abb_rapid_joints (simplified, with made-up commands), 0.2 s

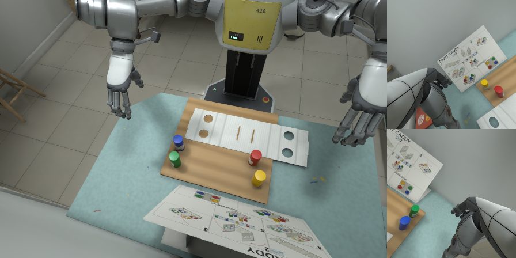R joints 79 68 -41 94 -107 91 -141, 649 -261 1014, 0 0 -100, 100 0 0, 104, tips 9 -10 133, 25 112 135, 7 113 135, -11 113 131. L joints 76 75 -34 119 81 -98 58, 601 301 1074, 0 0 -100, -100 0 0, 104, tips 9 10 133, 25 -112 135, 6 -113 135, -11 -113 131. Torso joints 520. Base. Camera 967 80 1524, -45 -22 -86, -32 95 -7
T_ROB_R: MoveAbsJ [78.5,68.2,-41.0,93.9,-106.5,90.9,-140.6], v10, fine, tool0;
T_ROB_R: g_MoveTo 103.7;
T_ROB_R: Set_thumb [8.8,-9.9,133.1];
T_ROB_R: Set_index [24.9,112.2,134.9];
T_ROB_R: Set_middle [6.5,112.7,135.3];
T_ROB_R: Set_ring [-11.4,113.1,131.3];
T_ROB_L: MoveAbsJ [76.1,75.0,-34.3,118.8,80.6,-98.4,57.8], v10, fine, tool0;
T_ROB_L: g_MoveTo 103.7;
T_ROB_L: Set_thumb [8.8,10.0,133.1];
T_ROB_L: Set_index [24.9,-112.4,134.9];
T_ROB_L: Set_middle [6.5,-112.6,135.3];
T_ROB_L: Set_ring [-11.3,-113.1,131.3];
Set_torso [520.2];
Set_base [0.0,0.0,0.0];

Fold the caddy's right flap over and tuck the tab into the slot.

T_ROB_R: MoveAbsJ [78.5,67.9,-41.1,93.4,-106.7,90.7,-140.9], v300, fine, tool0;
T_ROB_L: MoveAbsJ [76.0,74.7,-34.6,118.4,80.3,-98.3,57.6], v300, fine, tool0;
Set_base [-51.1,0.0,0.0];
